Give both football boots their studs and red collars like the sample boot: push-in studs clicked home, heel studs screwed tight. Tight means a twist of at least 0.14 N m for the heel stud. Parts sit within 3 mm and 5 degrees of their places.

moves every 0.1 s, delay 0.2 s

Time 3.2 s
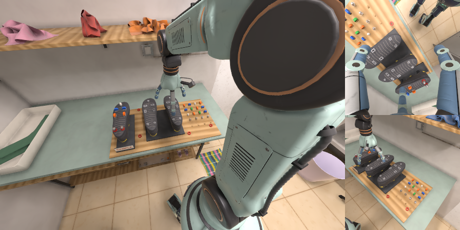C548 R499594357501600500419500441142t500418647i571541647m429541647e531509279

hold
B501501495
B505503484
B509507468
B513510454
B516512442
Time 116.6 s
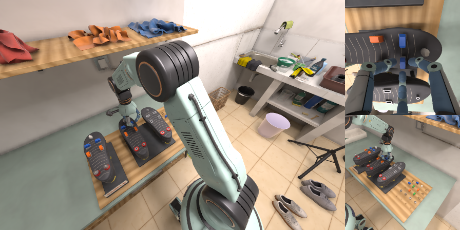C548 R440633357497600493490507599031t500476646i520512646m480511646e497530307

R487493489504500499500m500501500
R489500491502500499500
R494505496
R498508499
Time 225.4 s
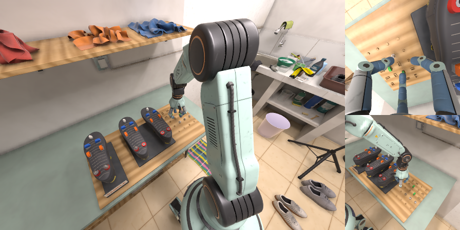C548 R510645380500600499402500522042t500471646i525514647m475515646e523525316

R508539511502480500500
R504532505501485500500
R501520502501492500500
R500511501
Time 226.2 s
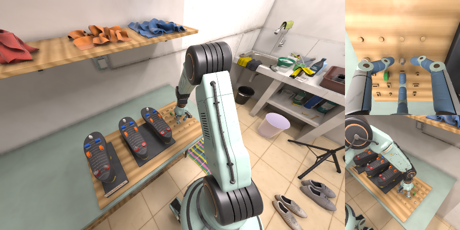C548 R515665386500600500401500489042t500471646i525514647m475515646e523536329

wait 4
R500507501500499499500t500504500i496498500m504497500
R500514501
R500515500t500504500i496497500
R500512500t500504500i496497500m504498500
Rt500504500i496497500m504498500
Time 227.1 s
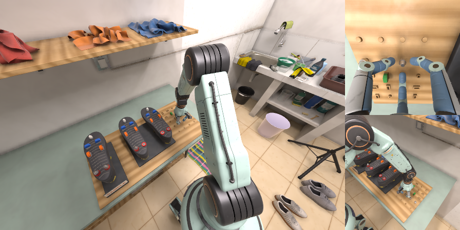C548 R515669386501600500401501488035t500474646i522513647m478512646e522539332

R500502500t500504500i495498500m504498500
Rt500504500i495498500m504498500
Rt500504500i495498500m504498500
Rt500504500i495497500m504498500
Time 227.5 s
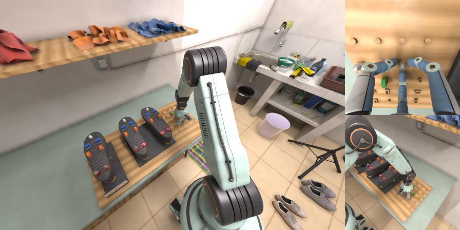C548 R515671386500600500401500488025t500479646i517510647m482510646e522540332

Rt500504500i495497500m504497500
Rt500504500i498498500m504497500
Rt500501500i498499499m501499500
R500498500499500500500t500504498i492495496m507496496
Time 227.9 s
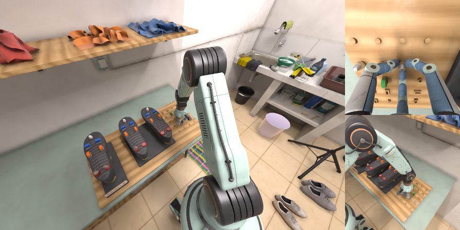C548 R515671386500600500401500488017t500483647i513508648m486508647e522540332

R500496500t500509495i486492492m513493492
R500492500m512493493
R500488500500498500500i488493493m511494494
R499482500500491500500
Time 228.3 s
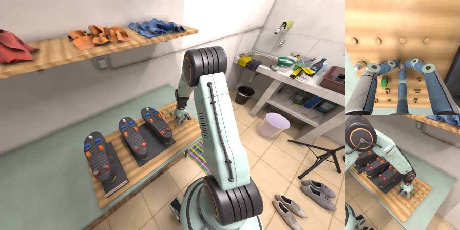C548 R515670386500600499401500488014t500484646i512507647m487508646e522539331

R498475498500483500500
R496466494500477500500
R492458490500473500500
R485455481500470500500t500509496i487493493m511493494
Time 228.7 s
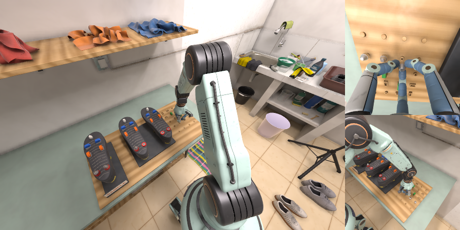C548 R515660385500600500405500470014t500484646i512507647m487508646e523532325

R478455473499467500500t500510495i486492492m513492492
R472460466499464500500t500511494i484492490m515491491
R468468461499463500500t500512494i484491490
R466475458499462500500
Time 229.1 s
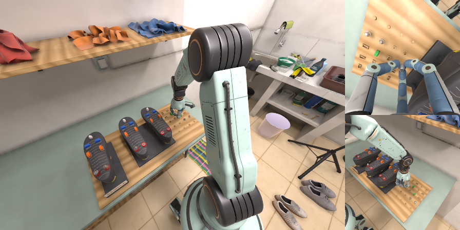C548 R507640376501600500429500429014t500484646i512507647m487507646e522521309

R464480456499461500500
R463486455499462501500
R462490454499462501500
R462493454499464501500
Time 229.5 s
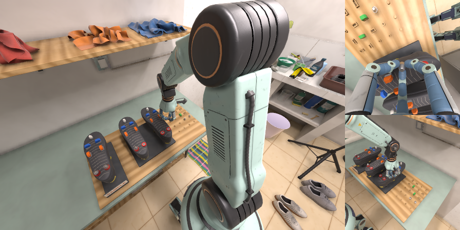C548 R491630357501600500481501402013t500484646i512507646m487507646e521514294

R462496453499466500500
R463498454499468500500
R466501457499471501500
R473505466499475501500
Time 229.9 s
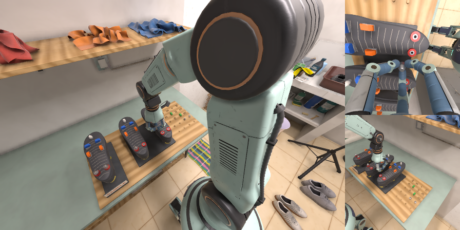C548 R474627337501600501535500406013t500484646i512507646m487507646e520511285

R479509475499479501500
R487509486499488501500
R495508494
hold
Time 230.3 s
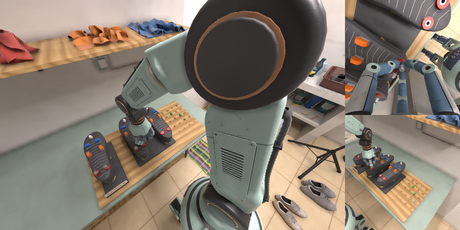C548 R463629324501600501565500424013t500484646i512507646m487507646e518512284

hold
hold
hold
hold
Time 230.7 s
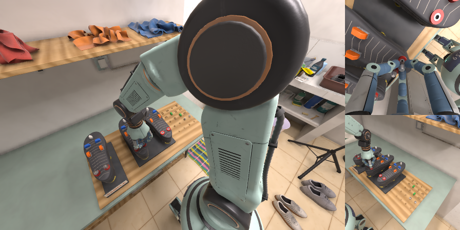C548 R463631323500600500566500425013t500484646i512507646m487507646e517512284

hold
R500502500
R500504500
R500506500
R500507500
R500506500
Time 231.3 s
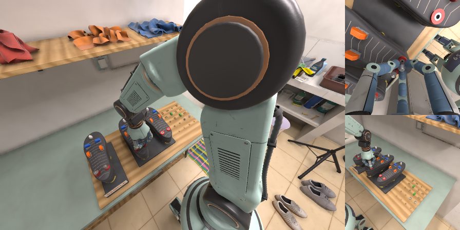C548 R463632323500600500566500425013t500484646i512507646m487507646e516512285

R500505500
hold
hold
R499501500500503500500
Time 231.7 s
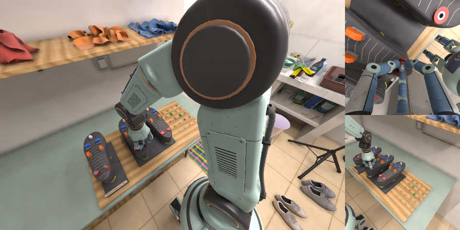C548 R463634323500600500566500425013t500484646i512507646m487507646e515513286

R500501500500522500500
R500501500500542500500
R500501501500551499500
R500501501499552499500
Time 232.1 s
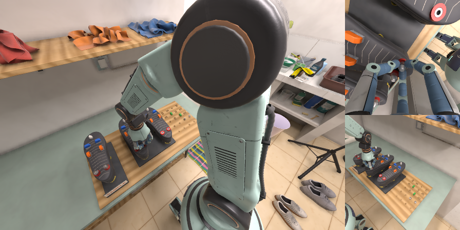C548 R463634323500600500547500412013t500484646i512506646m487508646e515513286

R500501501500552500500i485492491m515489490
R500501501500553500500
R500500500500552500500
R500501501500553499500
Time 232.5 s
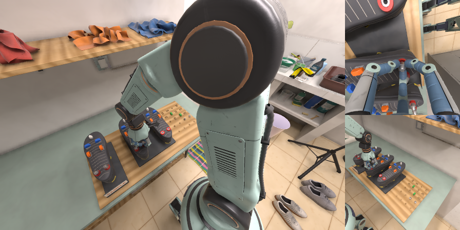C548 R463634323500600500471500404013t500485645i512506646m488508646e515513286

R500501501500552499500
R501501501500552500500
R501501500500552500500i483492491m513488491
R501500500500551500500
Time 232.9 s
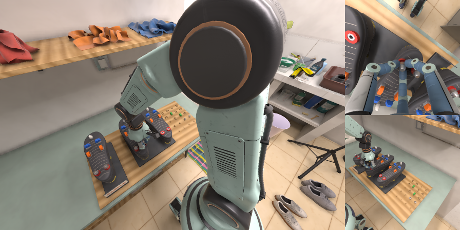C548 R463634323500600500411500455013t500485645i513506646m488508646e515513286

R501501500500552500500
R501501500500552500500
R501500500499552500500
R501501500499552500500i483494491
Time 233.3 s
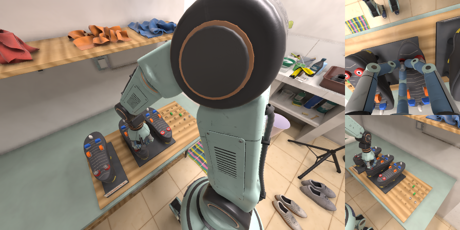C548 R463634323500600500405500531013t500485645i513506646m488508646e515513286

R501501500500552499500
R501501500500552499500
R501501500500552500500
R501501500500551500500
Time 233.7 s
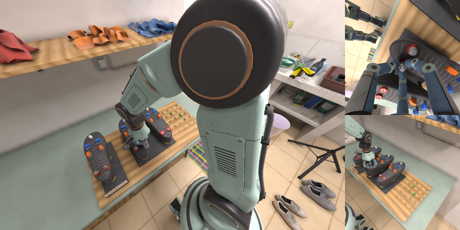C548 R463635323500600500456500590013t500485645i513506646m488508646e515513286

R501501500500552500500
R501501500500552499500
R501501500499551499500
R500501499500552500500
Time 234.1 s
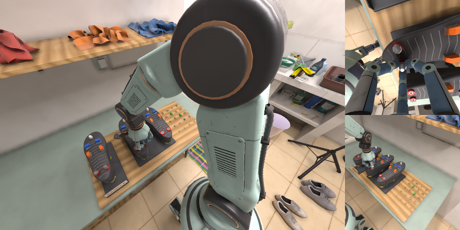C548 R463635323500600500533500594013t500485646i513506646m488508646e515513286

R500501499500552500500
R500501500500551500500
R500501500500552500500
R500500500500552500500
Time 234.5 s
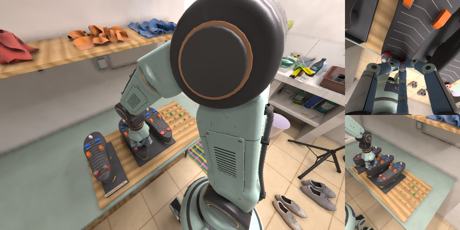C548 R463635323500600500590500543013t500485646i512506646m488508646e515513286

R500500500500552499500
R500501500500539499500i483494491m513488491
R500501500500516500500
hold
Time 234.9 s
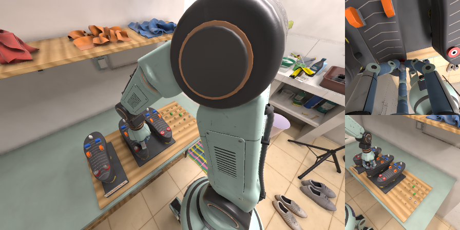C548 R463635323501600500595499469013t500485646i512507646m487508646e515513286

R500500500500500500500
hold
Rt500509495i486495493m511490493
R500499500t500504498i493498497m505495497
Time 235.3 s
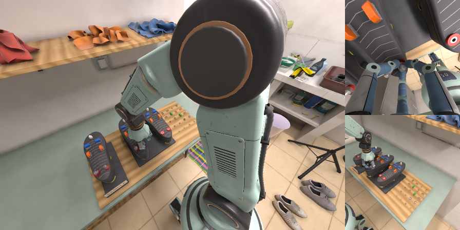C548 R463635323500600500592500461013t500485646i512507646m487507646e515513286

R500498500t500499500i501500500m500500501
R499496500500497500500t500498500i502501500m498501500
R499494500500493500500t500496500i504502500m497502500
R500496500500478500500t500493500i508504499m494504499
